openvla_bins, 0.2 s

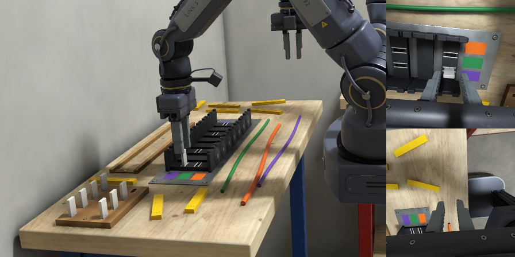R 287 -212 1721, 9 96 25, 95 0 -32, 20. L -24 37 1318, 9 96 25, -30 26 -92, 34. Base. Camera 421, -8 -96 -25

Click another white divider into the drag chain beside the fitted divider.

128 128 128 128 128 128 47 102 120 107 128 128 128 79 128 128 128
